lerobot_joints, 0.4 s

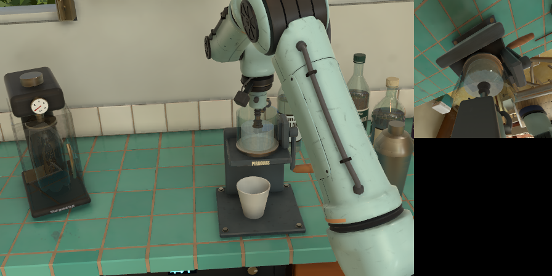R joints 56 32 -18 89 11 61 23, 411 -621 233, 0 0 -100, -98 17 -1, 40. Camera 456 412 738, 6 -89 -46, -100 -4 -5
{"j1.pos": 56.3, "j2.pos": 31.8, "j3.pos": -17.6, "j4.pos": 88.8, "j5.pos": 10.8, "j6.pos": 60.6, "j7.pos": 23.4, "grip.pos": 100}

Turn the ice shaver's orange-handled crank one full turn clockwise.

{"j1.pos": 58.7, "j2.pos": 29.6, "j3.pos": -17.4, "j4.pos": 82.0, "j5.pos": 9.9, "j6.pos": 69.5, "j7.pos": 21.1, "grip.pos": 100}
